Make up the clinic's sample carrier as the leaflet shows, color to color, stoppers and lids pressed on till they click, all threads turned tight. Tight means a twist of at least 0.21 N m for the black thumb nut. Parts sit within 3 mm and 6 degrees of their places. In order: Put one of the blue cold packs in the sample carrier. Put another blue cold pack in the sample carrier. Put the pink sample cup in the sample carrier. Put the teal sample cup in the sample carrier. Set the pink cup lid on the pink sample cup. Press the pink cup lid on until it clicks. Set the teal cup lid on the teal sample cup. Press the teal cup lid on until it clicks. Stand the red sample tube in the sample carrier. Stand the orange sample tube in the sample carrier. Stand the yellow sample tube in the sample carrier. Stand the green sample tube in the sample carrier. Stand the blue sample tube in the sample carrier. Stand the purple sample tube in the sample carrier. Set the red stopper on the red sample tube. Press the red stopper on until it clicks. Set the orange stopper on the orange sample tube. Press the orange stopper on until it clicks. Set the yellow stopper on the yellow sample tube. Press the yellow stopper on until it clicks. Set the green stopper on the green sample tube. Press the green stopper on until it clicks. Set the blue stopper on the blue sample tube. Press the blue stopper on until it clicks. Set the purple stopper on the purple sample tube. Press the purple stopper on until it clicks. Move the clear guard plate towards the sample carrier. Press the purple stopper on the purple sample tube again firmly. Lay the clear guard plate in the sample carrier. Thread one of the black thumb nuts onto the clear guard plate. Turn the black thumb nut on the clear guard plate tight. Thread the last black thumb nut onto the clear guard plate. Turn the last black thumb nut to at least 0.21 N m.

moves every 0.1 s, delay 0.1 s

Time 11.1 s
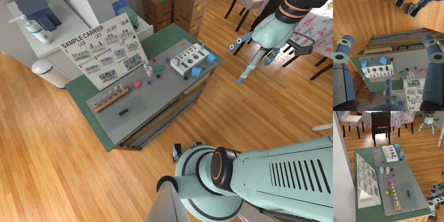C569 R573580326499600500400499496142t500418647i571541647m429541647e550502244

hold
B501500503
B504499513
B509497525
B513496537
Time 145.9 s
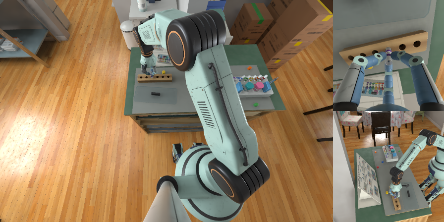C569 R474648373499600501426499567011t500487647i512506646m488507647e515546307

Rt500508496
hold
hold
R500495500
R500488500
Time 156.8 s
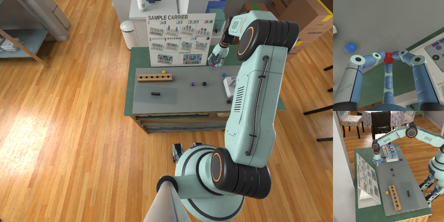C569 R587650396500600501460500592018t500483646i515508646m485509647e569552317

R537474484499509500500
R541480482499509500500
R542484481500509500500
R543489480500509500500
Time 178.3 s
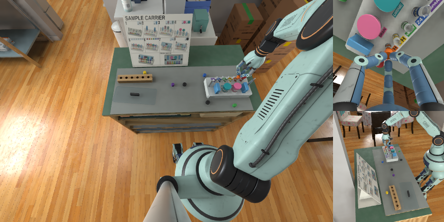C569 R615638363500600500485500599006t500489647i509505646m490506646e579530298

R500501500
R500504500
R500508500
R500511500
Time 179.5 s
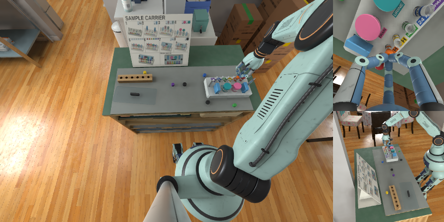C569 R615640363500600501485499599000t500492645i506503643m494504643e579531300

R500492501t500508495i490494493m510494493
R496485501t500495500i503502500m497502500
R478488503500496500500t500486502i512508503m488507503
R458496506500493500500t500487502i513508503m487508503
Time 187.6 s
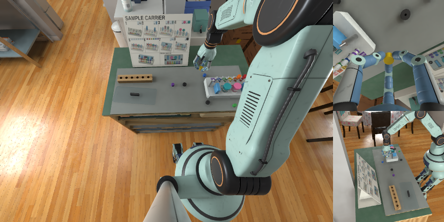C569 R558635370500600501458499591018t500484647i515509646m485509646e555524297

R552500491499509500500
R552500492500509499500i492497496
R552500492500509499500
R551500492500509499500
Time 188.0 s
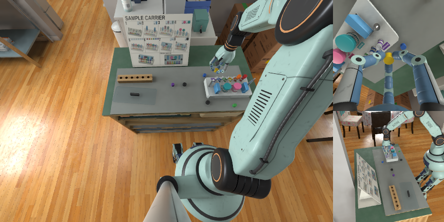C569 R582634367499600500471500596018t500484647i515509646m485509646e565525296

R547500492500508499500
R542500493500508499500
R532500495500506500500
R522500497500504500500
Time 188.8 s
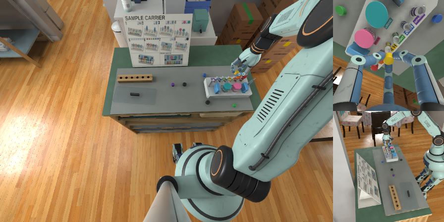C569 R606634363500600500486500599018t500484647i514509646m485509646e574527296

hold
R500501499
R500502499
R500503499
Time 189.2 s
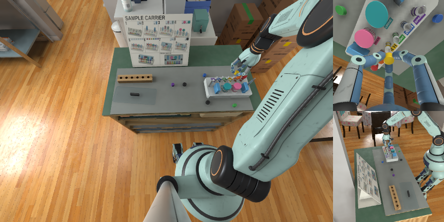C569 R606635362500600500486500599018t500484646i515509646m486509646e574527296

R501503499
R501504499
R500505499
R500505500
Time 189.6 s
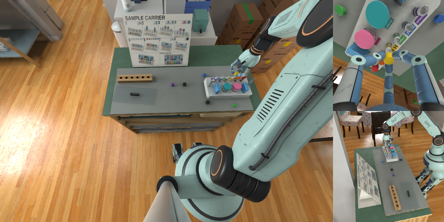C569 R606636362500600500486500599018t500484646i515509646m486509646e574527296

R500505500
R500505500
R499505500
R500505500
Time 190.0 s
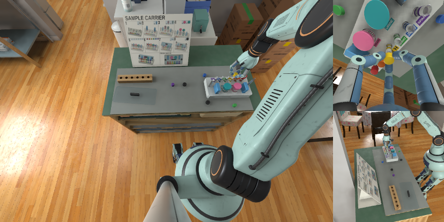C569 R606639362500600500486500599018t500484646i515509646m486509646e574528297

R500505500
R500505500
R500505500
R500505500i492496496m508494496
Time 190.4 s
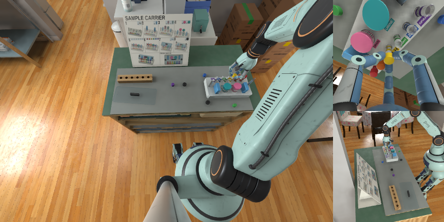C569 R606641362500600500486500599018t500484646i515509646m486509646e575529298

R500505500
R500505500
R500504500
R500503500
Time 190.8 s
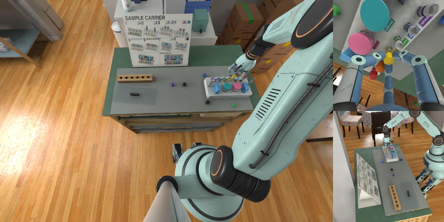C569 R606643362500600500486500599018t500484646i515509646m485509646e575530299

R500501500
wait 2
Rt500505498i494497498m506496497
Rt500502499i498499499m502499499
Rt500499500i501501500m499501500
Rt500497500i503501500m497502500
Rt500495500i504502500m496502500
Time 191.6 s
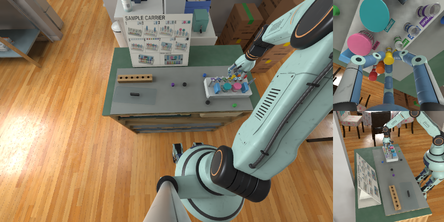C569 R606643362500600500486500599020t500483647i516510646m484510647e575530299

hold
Rt500497500i501501500m498501500
Rt500498500i501500500
hold
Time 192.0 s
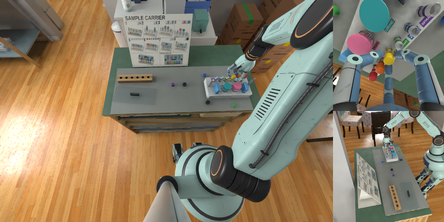C569 R606643362500600500486500599028t500478647i519511646m481511647e575530299

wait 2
R500493500
R500487500
R500487500t500506498i494496498m507496497
R500492501t500502500i499499500m502499500
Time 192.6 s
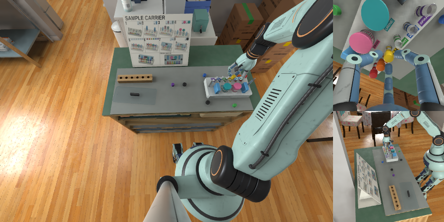C569 R606640362500600500486500599028t500478647i519511646m481511647e574528297

Rt500507497i492495496m509495496
Rt500499501i501501501m499500501
Rt500503501i498499501m502499501
hold
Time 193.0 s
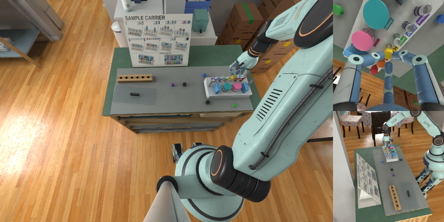C569 R606638362500600500486500599018t500482645i515508645m486508645e574528297

Rt500504500i498499501m502499501
Rt500505500i497498500m503498500
Rt500505500i496498500m504498500
Rt500504500i496498500m504497500
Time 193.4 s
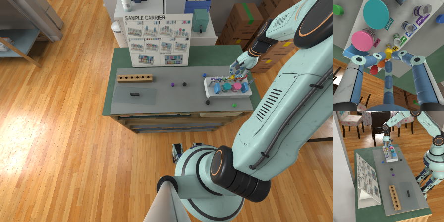C569 R606639362500600500486500599013t500486646i513508646m487507646e574528297

Rt500503500i496498500
Rt500503499i496498498m504498498
Rt500510495i488493493m512493493
R500504500t500503499i496498498m504498498
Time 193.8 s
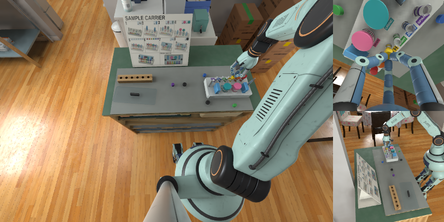C569 R606639362500600500486500599003t500491646i508505645m492505646e574528297

R500508500t500507496i492495495m509495495
R500511500t500501500i499499500m502499500
R500512500t500497502i502501502m498501502
R499512499t500499501i500499500m501499500
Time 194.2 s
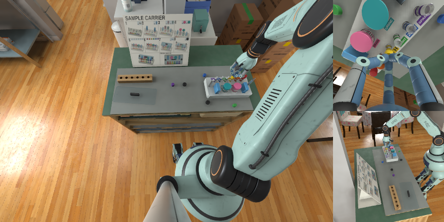C569 R606640363500600501486499599000t500493645i507504644m494504645e575529299

Rt500503499i494496497m506496497
R500512500t500508496i489493493m511493493
R500512500
R500511500t500508496i488493493m512492493
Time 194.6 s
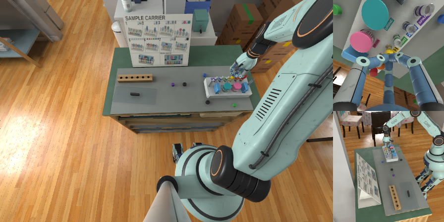C569 R606640363501600501486499599000t500494644i506504644m494504644e575529299

R499507500t500509495i487492491m513491491
R500501500m514491491
R500493500t500504498i492495495m508495495
R500486497t500493501i504502500m496502500
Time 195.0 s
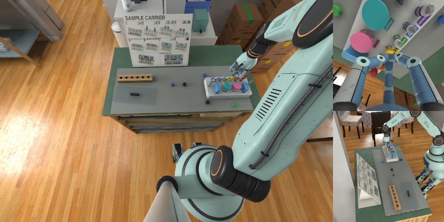C569 R606640362500600500486500599000t500494644i506504644m495504644e574528297

R501484482t500486502i512507502m488507502
R503489466t500486502i512507503m487507503
R504496458m490506502
R504502456
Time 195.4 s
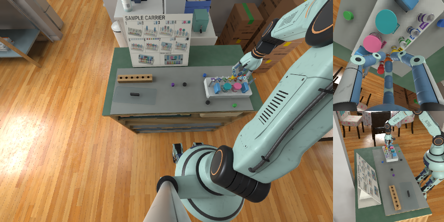C569 R607634352500600501486499599022t500480646i516509646m484509646e573520289

R504507456
R504510457i501501500
R503515459
R503521463
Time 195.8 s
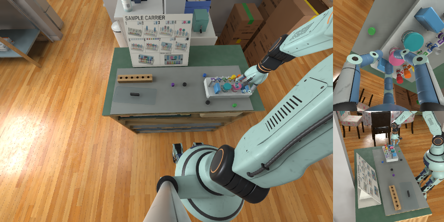C569 R609638333500600501486499599027t500478647i519511647m481511646e572515281

R502527470
R502529479
R501525490
R500519496
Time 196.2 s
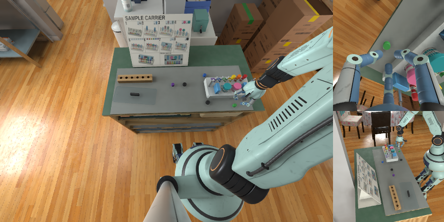C569 R610650321500600500486500599028t500478647i519511647m481511646e576518283

R500510498
R500503499
hold
hold
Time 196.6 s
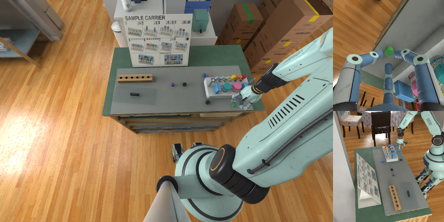C569 R610654321500600500486500599028t500478647i519511647m481511646e577519284

R500507502
R500515502
R500517501
R500515500
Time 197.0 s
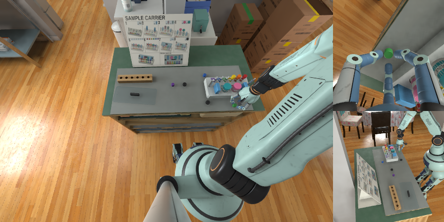C569 R610659321501600500486500599028t500478647i519511647m481511646e579522287

R500512500500500501500
R500508500
R500504500
hold
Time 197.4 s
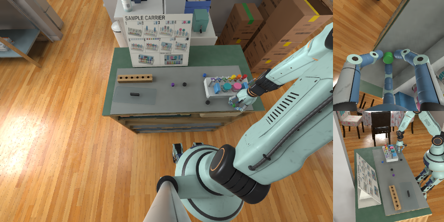C569 R610662321500600500486500599028t500478647i519511647m481511646e581524290

hold
Rt500505500i495497500m504498500
hold
Rt500505500i495497500m504498500
Rt500505500i495497500m504497500
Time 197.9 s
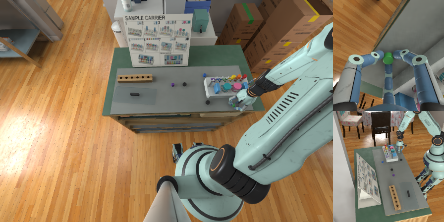C569 R610662321500600500486500599020t500482647i516509647m484510647e581524290

Rt500502499i497498498m502498499
Rt500505497i493496496m506496497
Rt500507496i491495494m509495495
hold
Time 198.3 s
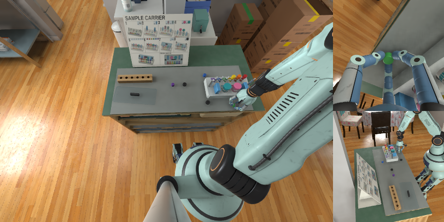C569 R610662321500600500486500599018t500483646i514508646m485509647e581524290

Ri492495496m508496496
hold
hold
R500497500
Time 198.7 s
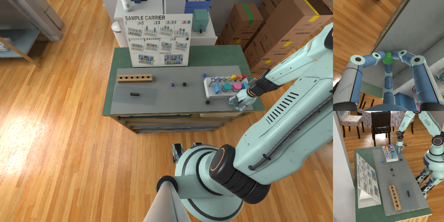C569 R610662321500600500486500599017t500483646i514508646m485509646e581524290

R500493500
R500486501
R500478503
R498468507
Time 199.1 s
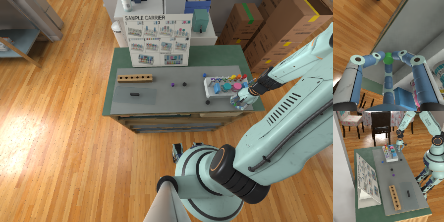C569 R610656322500600500486500599017t500483646i514508646m485509646e578521286

R495461514
R493461523
R491466531
R489474537
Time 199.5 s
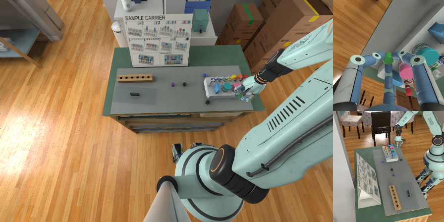C569 R606640331500600500486500599017t500483646i514508646m485509646e572515281

R488482540500500500500
R487488542
R487491544500500500500
R488495541
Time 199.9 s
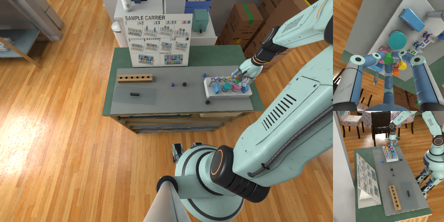C569 R601633350500600499486501599017t500483646i514508646m485509646e570519288

R489499536
R491504527
R495507517
R498505507
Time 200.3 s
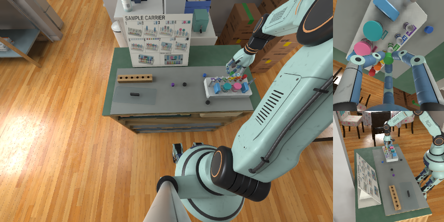C569 R597634362500600499486501599017t500483646i514508646m485509646e570525295

hold
Ri492496497m508495496
R500500500
hold
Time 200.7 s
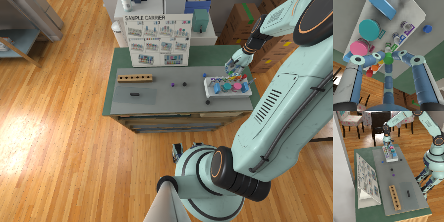C569 R597635362500600500486500599017t500483646i514508647m485509646e570525295

R500501500
R500503499
R501503499
R501503499
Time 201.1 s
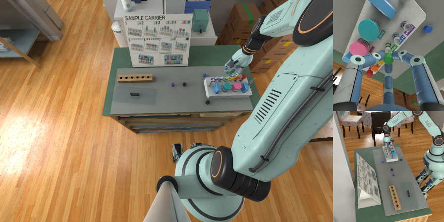C569 R597636362500600500486500599017t500483646i514508647m485509646e570525295

R500504499
R500505500
R500505500
R500505500
